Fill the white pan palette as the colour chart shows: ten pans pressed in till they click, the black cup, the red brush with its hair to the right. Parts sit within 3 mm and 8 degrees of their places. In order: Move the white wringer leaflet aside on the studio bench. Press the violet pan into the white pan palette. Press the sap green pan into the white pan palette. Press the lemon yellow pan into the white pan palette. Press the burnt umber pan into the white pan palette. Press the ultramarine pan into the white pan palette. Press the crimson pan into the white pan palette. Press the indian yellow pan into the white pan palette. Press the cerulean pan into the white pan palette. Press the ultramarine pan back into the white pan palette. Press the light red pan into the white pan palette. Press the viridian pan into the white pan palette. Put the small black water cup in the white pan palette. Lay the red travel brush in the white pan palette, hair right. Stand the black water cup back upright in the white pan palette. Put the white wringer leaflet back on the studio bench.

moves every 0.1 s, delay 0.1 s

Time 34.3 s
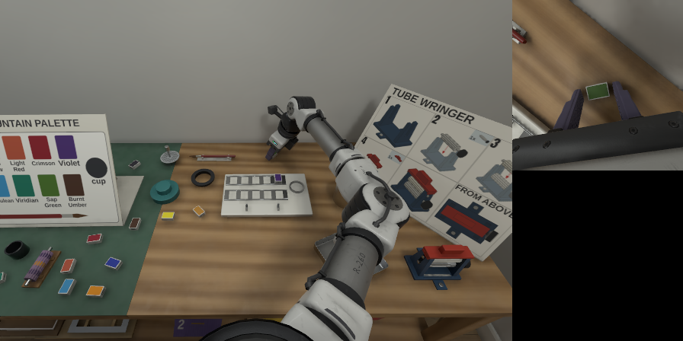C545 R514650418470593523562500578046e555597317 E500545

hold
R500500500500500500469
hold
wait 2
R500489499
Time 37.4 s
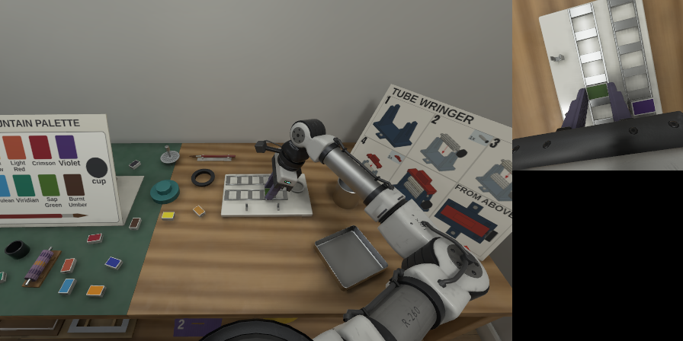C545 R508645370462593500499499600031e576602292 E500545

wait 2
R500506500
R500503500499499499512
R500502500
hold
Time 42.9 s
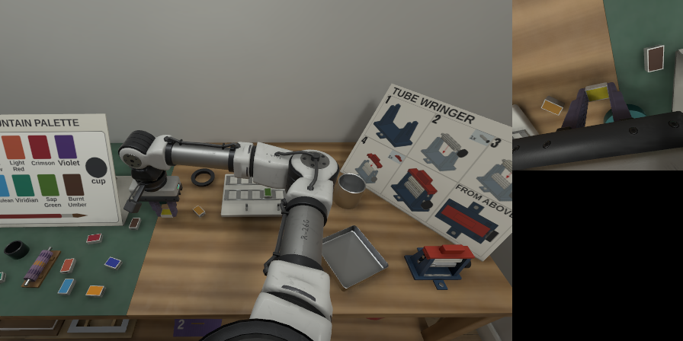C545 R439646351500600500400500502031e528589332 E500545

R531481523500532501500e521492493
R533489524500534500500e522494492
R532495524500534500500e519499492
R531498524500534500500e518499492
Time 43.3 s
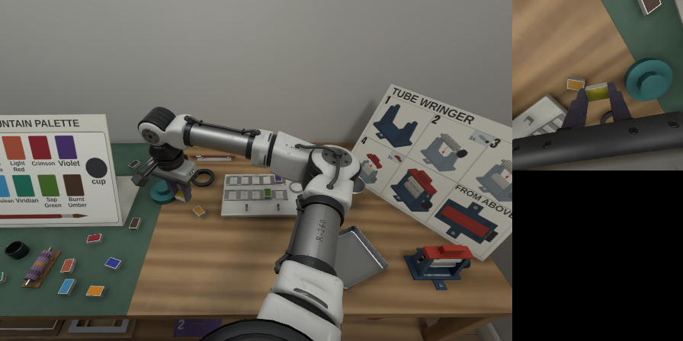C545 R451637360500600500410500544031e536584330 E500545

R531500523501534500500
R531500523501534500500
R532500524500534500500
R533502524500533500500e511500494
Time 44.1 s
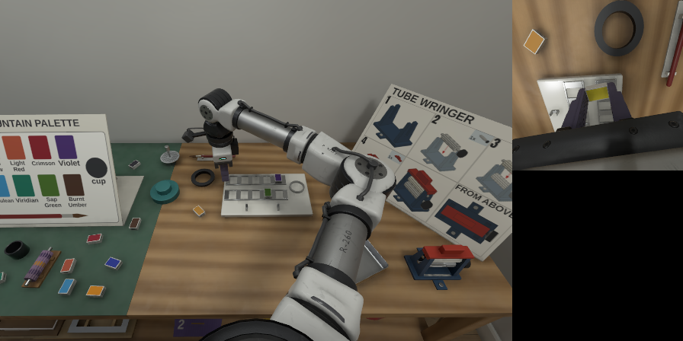C545 R478639381500600500487500599031e548585324 E500545

R505510504500505499500
hold
hold
hold
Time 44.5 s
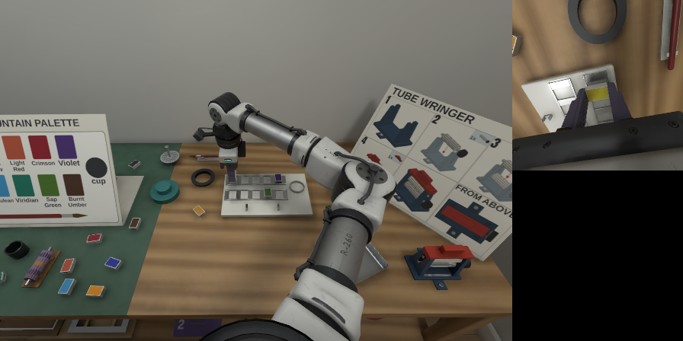C545 R482642384500600500498500600031e549587323 E500545

R501504499
R501508499
R501509499
R500508500
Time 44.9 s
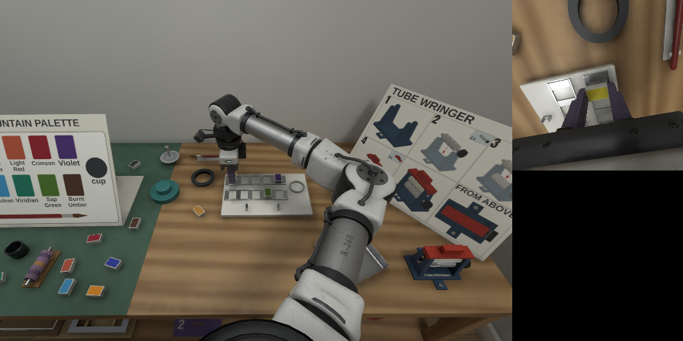C545 R482644384500600500498500600031e549588323 E500545

R500507500
R500507500
R500507499
R500510499
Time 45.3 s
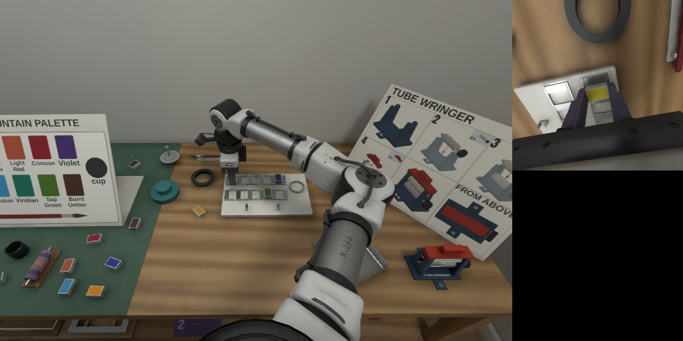C545 R482647384500600501498499600031e549590323 E500545

hold
hold
R500506499
R500503499499500500512
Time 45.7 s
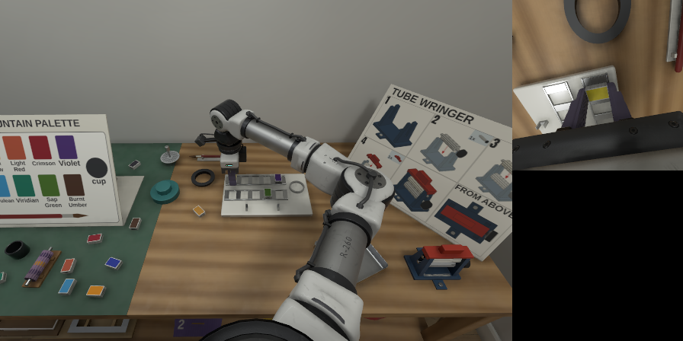C545 R482647384500600501498499600031e549590323 E500545

Re501496500
hold
hold
hold
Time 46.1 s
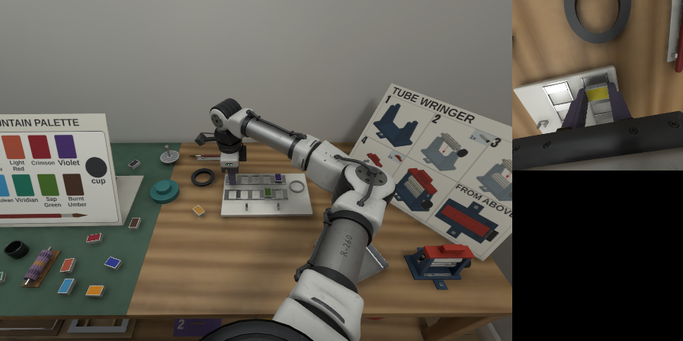C545 R482647384500600500498500600035e549589323 E500545

hold
R500499500
hold
hold
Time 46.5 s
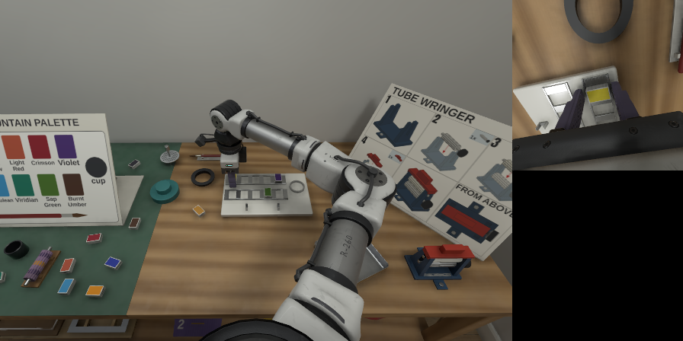C545 R482647383500600500498500600043e549589323 E500545

hold
R498490499500499500500
R495481497500495500503
R486479492500484499500
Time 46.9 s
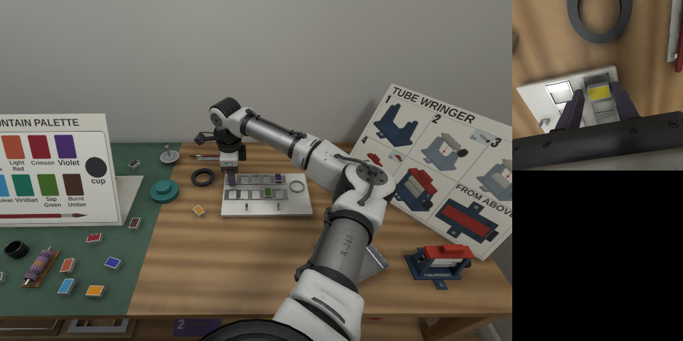C545 R482644383500600500497500600043e549588323 E500545

R477484486500473499500
R473490484500467499500
R473494484501466498500e490493506
R474497485501467498500e488492507
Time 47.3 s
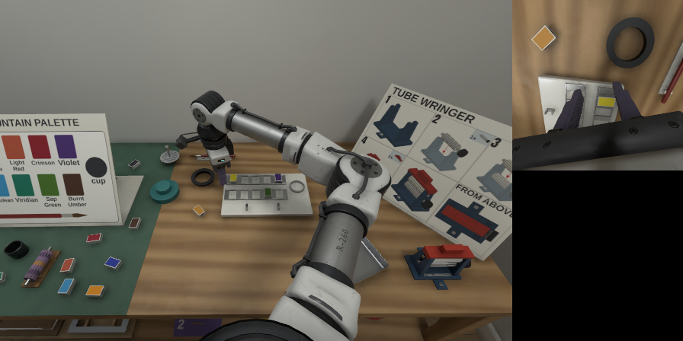C545 R472638377501600501458500591046e546585325 E500545

R476499486500467499500e489496506
R477500487500466499500e490499505
R478500488501466499500e490498505
R478500488501467499500e490497505
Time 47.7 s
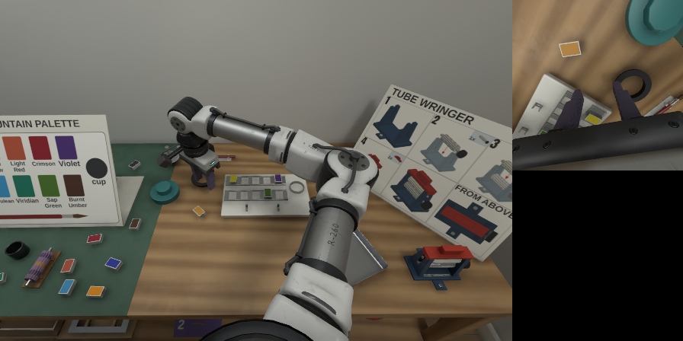C545 R462639371502600503419500559046e541584327 E500545

R478500488501467499500e492497504
R478499488501467500500
R479500488501467500500
R479500488501466500500
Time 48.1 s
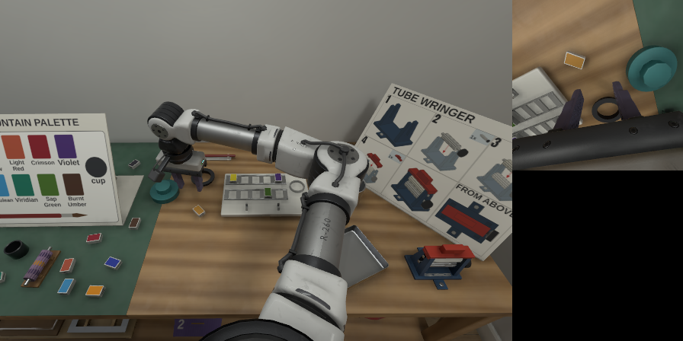C545 R453637366501600506401500514046e537582329 E500545

R479500488502466500500e490497504
R479500488502467500500e490496504
R478500488501467500500e489500504
R478500487501466500500e488503504
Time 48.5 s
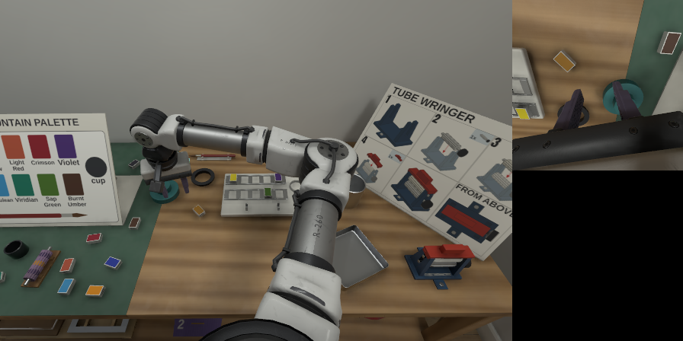C545 R444637361497600508407500464046e533581331 E500545

R477500487501466501500e488499504
R477501486501467501500
R476500486501467501500
R475500485501467501500
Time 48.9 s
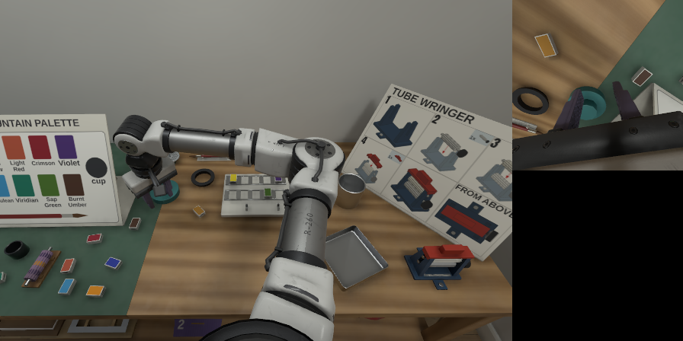C545 R434638355492599507435500424046e528582333 E500545

R474502484500467501500
R472503482500466501500e480501505
R471504482500468502500e481502504
R478507487500476501500e483505503
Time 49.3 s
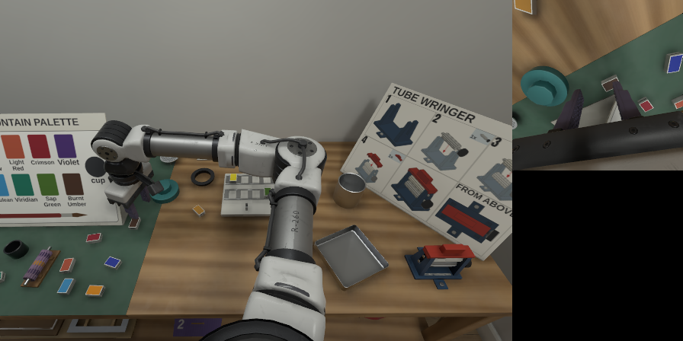C545 R423638348488599503480500402046e521583335 E500545

R487510492500485501500e491507501
R494509496500492500500e497506500
Re500500500
hold
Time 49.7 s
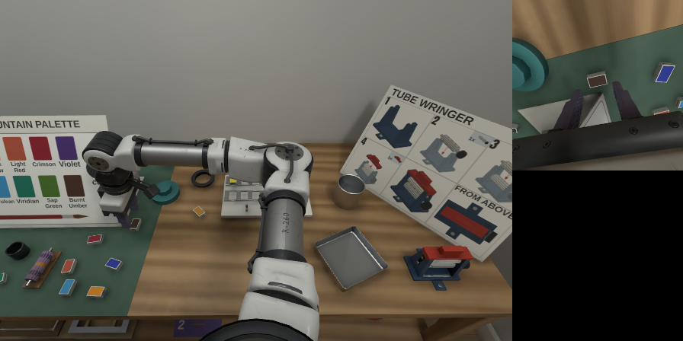C545 R418643345486599500500500400046e516587335 E500545

hold
R500499500
hold
R500504500
R501512500
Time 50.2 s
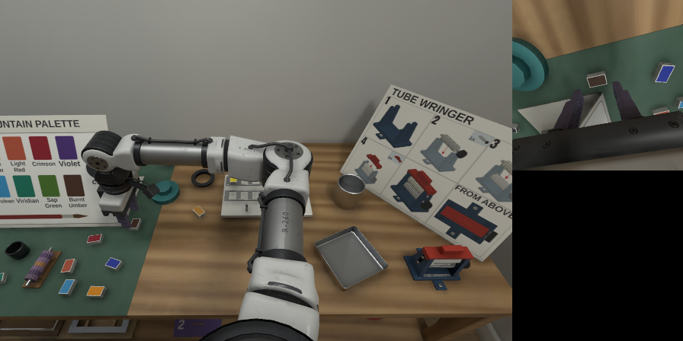C545 R418642345486599500500500400046e516586336 E500545

R501517500
R501516499
R500512499
R500509500
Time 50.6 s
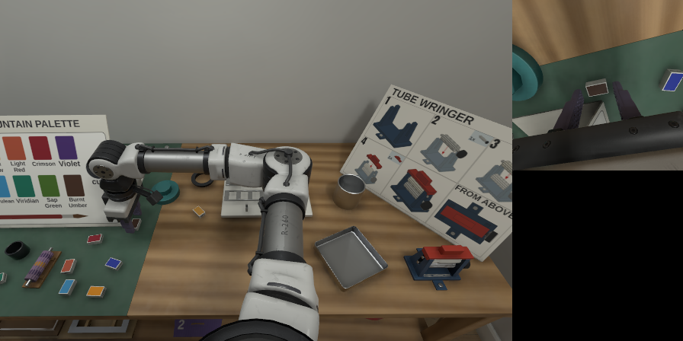C545 R418649344487599500500500400046e516589335 E500545

R500506501
hold
R500501500
R500500499500500500460
R500500499500500500460
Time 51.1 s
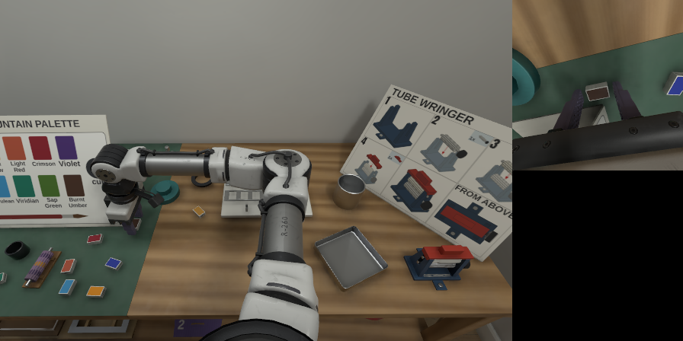C545 R418651345486599500500500400046e516591335 E500545

R500500500500500500460
hold
R500500500500500500468
hold
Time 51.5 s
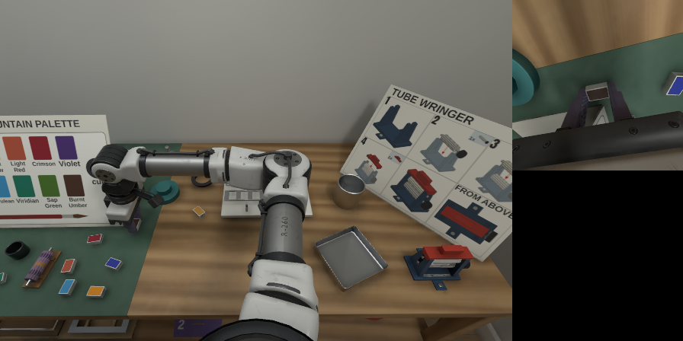C545 R418651344486599500500500400031e516591335 E500545

hold
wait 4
R501489500
R504478501e504487501
R518471505e519484498
